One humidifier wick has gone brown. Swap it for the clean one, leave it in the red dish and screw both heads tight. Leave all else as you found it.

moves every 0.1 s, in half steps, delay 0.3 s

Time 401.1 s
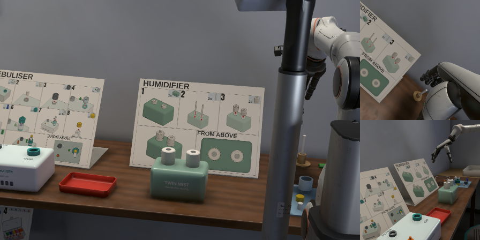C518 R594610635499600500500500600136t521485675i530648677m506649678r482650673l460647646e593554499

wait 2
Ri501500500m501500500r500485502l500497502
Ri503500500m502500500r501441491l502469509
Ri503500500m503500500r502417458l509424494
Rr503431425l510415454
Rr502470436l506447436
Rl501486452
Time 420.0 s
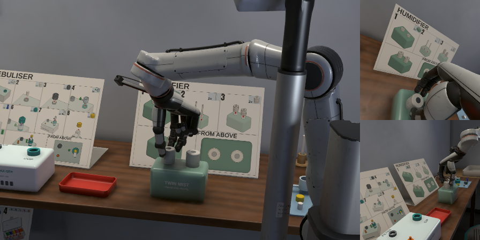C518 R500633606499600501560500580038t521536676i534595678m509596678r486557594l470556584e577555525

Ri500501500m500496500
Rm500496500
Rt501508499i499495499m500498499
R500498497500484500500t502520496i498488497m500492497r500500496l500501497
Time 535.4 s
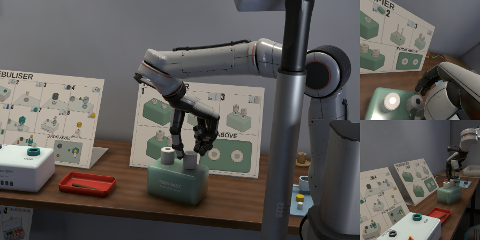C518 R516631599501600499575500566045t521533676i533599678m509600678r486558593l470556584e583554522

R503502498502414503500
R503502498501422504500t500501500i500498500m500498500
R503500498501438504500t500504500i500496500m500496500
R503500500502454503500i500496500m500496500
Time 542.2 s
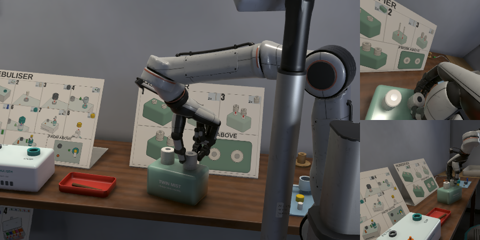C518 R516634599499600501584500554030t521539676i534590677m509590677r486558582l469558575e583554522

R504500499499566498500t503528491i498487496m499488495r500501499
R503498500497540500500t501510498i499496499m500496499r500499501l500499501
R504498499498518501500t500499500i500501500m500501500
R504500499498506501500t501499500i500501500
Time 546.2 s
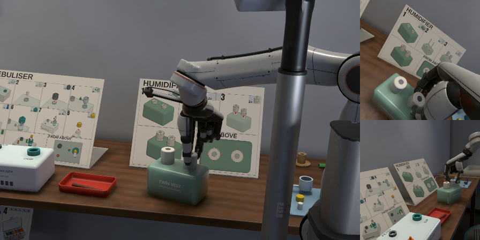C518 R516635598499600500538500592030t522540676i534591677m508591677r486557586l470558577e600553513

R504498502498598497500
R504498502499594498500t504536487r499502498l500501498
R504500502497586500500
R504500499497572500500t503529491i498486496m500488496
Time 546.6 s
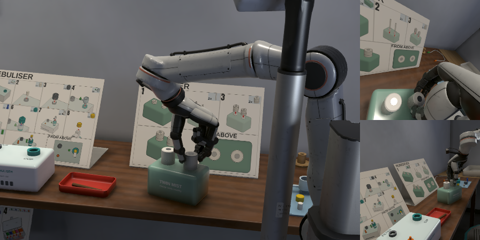C518 R516635598499600501591500542029t521540676i534591677m509591677r486558581l469559574e579554525

R504498499497544500500t501511497i499495498m500495498r500499500l500499500
R504498499498520501500t501500500i500501500m500501500r501499501l500499501
R504500499500508500500t501499500i500502500m500501500
R503498500500504500500t501499500i500502500m500502500
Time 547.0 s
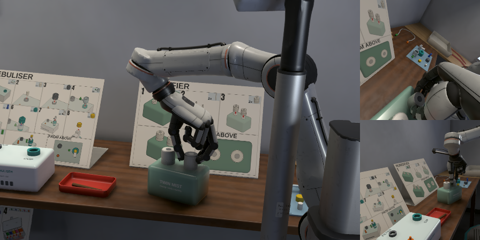C518 R516635599500600501599500484030t521540676i534591677m509591677r485560580l469560572e566560536

Rt501499500i500503500m500502500l501500500
R502498499500496500500t501496500i500505500m500505500r500499501l501500501
R502490499500490500500t501495500m500506501r499499503l501498505
R502482499500482500500i500504501r499499508l500499505
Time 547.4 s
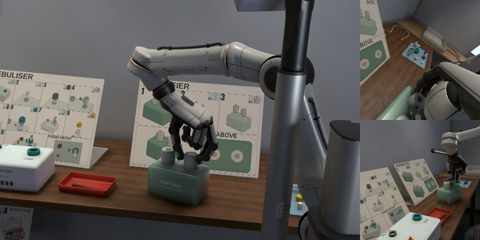C518 R516635599500600500598500478035t521537676i534593677m509593677r487559581l468559573e565561538

R502484499500464500500t500499500r500499506l501496505
R502492499499446498500l501497505
R500496497500428500500r500500503l501499505
R502496499500416500500r500500503
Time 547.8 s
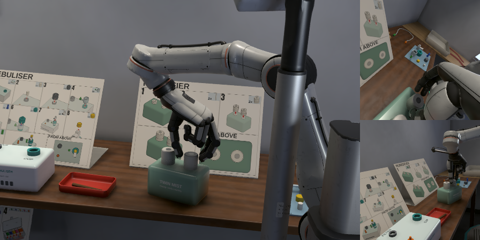C518 R516632599500600500599500489046t522532676i534599678m509599678r486557587l469557578e566560537

R500494497500410500500r500500503
R499494498501408502500r500500503l501500502
R499496498501410502500
R502498499501410502500l500500501
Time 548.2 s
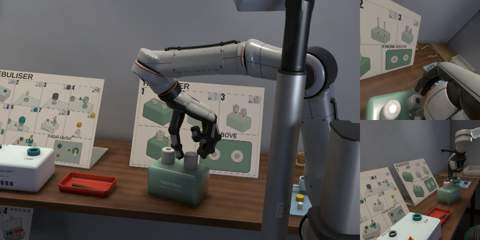C518 R517632599501600499589500545046t522533676i534599678m509599678r486557591l470556583e574556528

R502500499502410503500
R503500498502412503500
R502502496502416503500
R502502499502422503500t500502500i500497500m500498500
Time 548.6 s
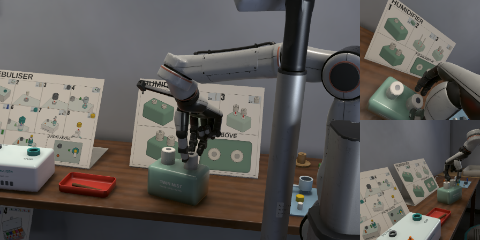C518 R516632599501600499539501592046t522533676i534599678m509599678r486557593l470555585e593553517

R503500500502438503500t500505500i500494500m500495500
R503500500501456504500i500494500
R502506499501470504500t499504500i500494500m500495500
R503508500500482503500t499504500i500494500m500495500
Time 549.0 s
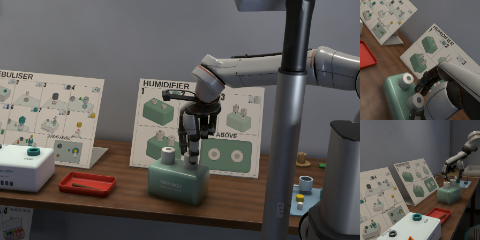C518 R516633599502600500478501598043t522534676i534598678m509598678r486557593l470555585e607554506

R503506500501494502500t500499500i500494500m500499500
R502502499501504502500t500504499i499496499m500497499
R503502498t502520495i498491497m500491497r500501497l501501497
R503502498498508501500t503534489i497484494m499484494r500500496l501501496
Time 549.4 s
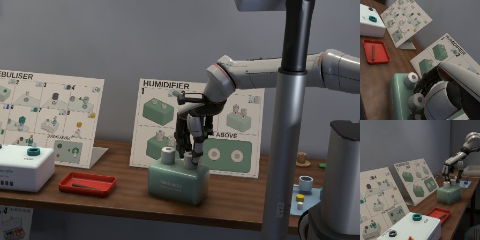C518 R516634599501600500459500591033t521537677i534591679m509593678r486557593l470555585e609555502

R502500499498522501500t504538486i497481493m499482492r500500496
R503500500500538500500t504538487i497480493m499481492r500500496l501501496
R503500500500558500500r500500496
R503500500500576500500r499501496l501501497
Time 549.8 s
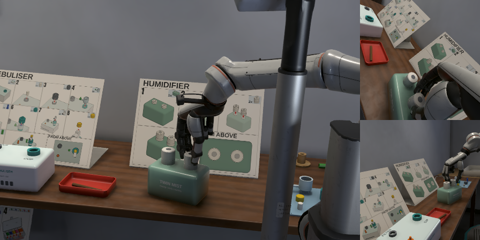C518 R516634599500600500465500594030t521540676i534590678m508592678r486557590l470556582e610555502

R503500500499586498500i496480493r499501496l500500497
R503500500499594498500
R503500500499598498500r500501496l500501497
R503500500498598497500
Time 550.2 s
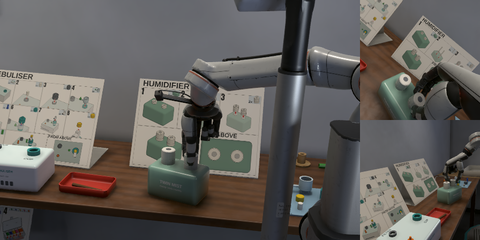C518 R516635599499600500512500599029t521541676i535589678m508592677r486558585l470558578e606554508

R503500500498596497500r500502497l500501497
R504500499497594500500
R504500499497586500500
R503502498496570498500r499502499l500501499
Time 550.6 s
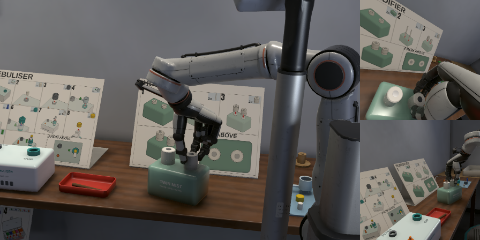C518 R516635599499600501576500565029t521540676i535589678m508592677r486558581l469559574e586553520

R503500498497542500500
R503500498497514500500
hold
R504500495t507538486
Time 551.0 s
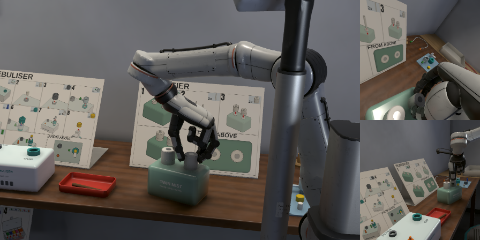C518 R516635599500600501599500511029t520540676i535589678m508592677r486560579l469559572e570557532

R504500495500502500500
R504500495500512500500
R504500495497522500500
R504500495497518500500
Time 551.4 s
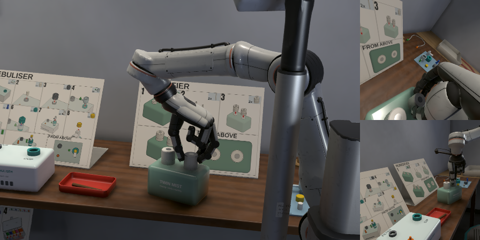C518 R516635599500600501600500508029t520540676i535588678m508592677r485561579l468560572e569558533

hold
hold
R504500495498516501500t508538486
R504500495498530501500
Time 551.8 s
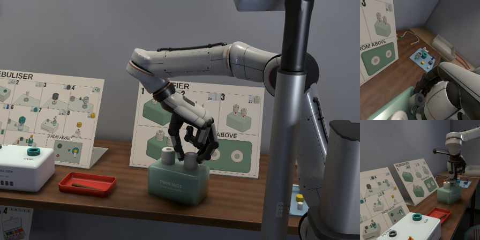C518 R516635599500600501600500496029t519540676i535588678m508592677r485561579l468560572e567559535

R502500496500522500500
hold
Rt510538486i495480493
hold
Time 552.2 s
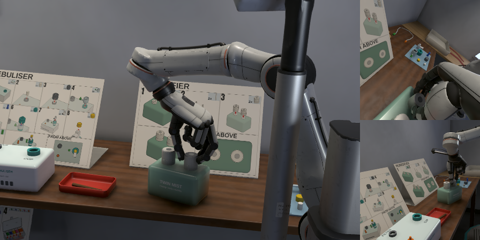C518 R516635599500600501599500483028t519541676i535588678m508592677r485561579l468560572e565560537

R502500496498502501500
R502500496498510501500
R502500496498518501500
R504500495498522501500
R502500496498522501500
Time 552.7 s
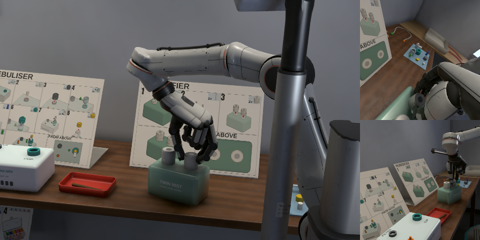C518 R516635599500600501598500481029t519541676i534589678m508592677r485561579l468560572e565561538

R502500496498516501500t514538486
hold
Rt517538486m499480492
hold
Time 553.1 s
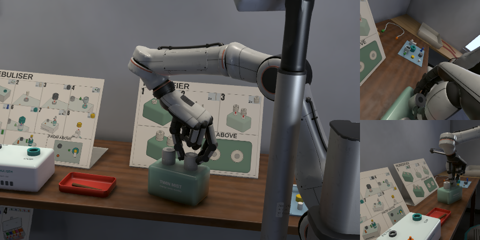C518 R517635599500600501595500468028t515541676i534588678m509593678r485561579l468560572e564562540

hold
R501502494t519538486
R501504494
R502504496498506501500
R502506496498510501500
R502506496498516501500t520539486
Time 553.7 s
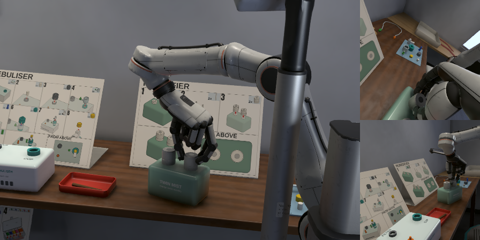C518 R517635599500600501594500466028t515541676i534587678m508593678r485561579l468560572e564562540

R502504496498520501500
R501504494498514501500
R501506494498508501500t522539485
hold
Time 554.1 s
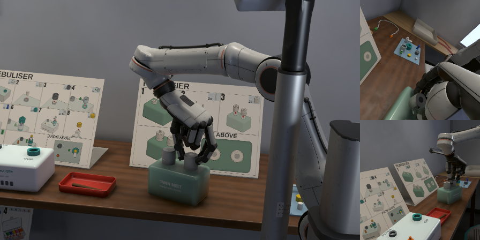C518 R517635599500600501592500460028t515541676i534587678m508593678r485561579l468560572e563562541

hold
Rt512520495i497490497m500489497
R501504494498504501500t499500500i500499500m500499500
R501504494498502501500t500499500i500501500m500501500
R499504496498500501500t501499500i500502500m500502500
R500504497498496501500t501499500i499502500m500502500
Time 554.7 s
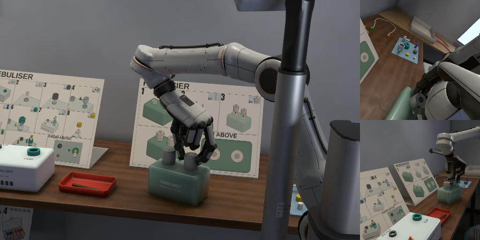C518 R517635599500600501590500457029t515540676i535587678m509593678r485561579l468560572e563562542

R500502497500494500500t501498500i499502500m500502500
R503496498500492500500t503493500i499510500m500507500r500498505l501497503
R502490499500490500500t505494500i499511499m500505500l500498504
R502478499500484500500t505497501m500502500r500498510l501497508
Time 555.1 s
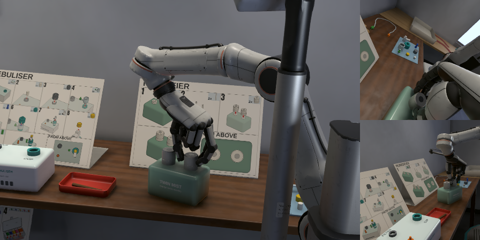C518 R517636599500600500591500459034t515538676i535591678m509596678r485561579l468560572e563562542

R502468499500478500500t503499501i500503500m500501500r500498507l501499505
R502458499500472500500t502494501i500506501m500506500r500500505
R502454499500468500500t501489500i500510501m500512500r500500503l501500502
R502454499500466500500i500509500r500500503l501500502
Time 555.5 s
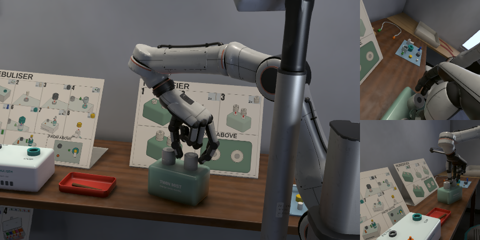C518 R516633598500600500595500468048t520532677i534602677m509600678r486558587l469556579e564562540

R503452500500464500500l501500502
R502454499500464500500m500501500r500499502l500500502
R502454499500464500500l500500502
R502460499502468499500
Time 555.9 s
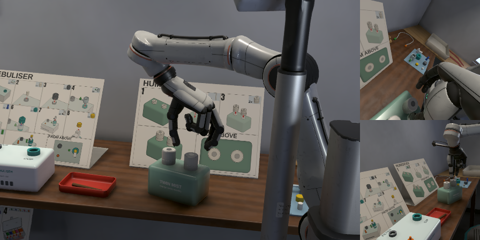C518 R517623599500600500600500493069t521522677i534611678m509612678r486558592l470556582e567559536

R502464499502472499500l501499501
R502474499500480500500
R502484499500488500500
hold
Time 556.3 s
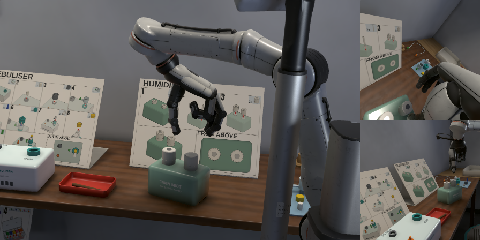C518 R517614598500600500598500519070t521521677i534612678m509612678r486557594l469556584e571557531

hold
hold
hold
hold
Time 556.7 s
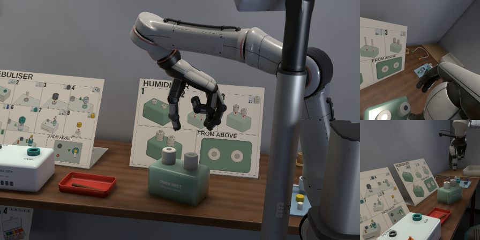C518 R516611598500600500596500527070t521521677i534612678m509612678r486557594l470555584e573556530

hold
hold
hold
hold
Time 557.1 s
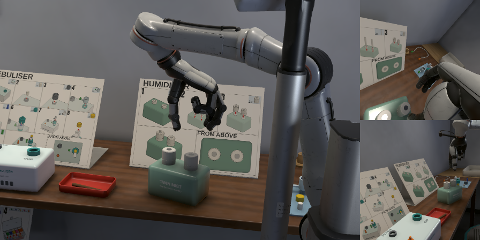C518 R516611598500600500596500527070t521521677i534612678m509612678r486557594l470555584e573556530

hold
hold
hold
hold
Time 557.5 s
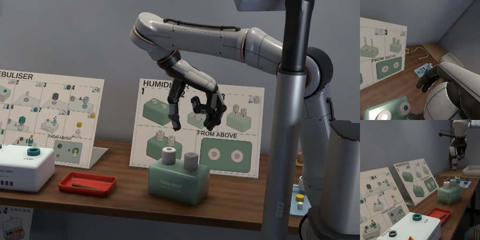C518 R516611598500600500596500527070t521521677i534612678m509612678r486557594l470555584e573556530

done
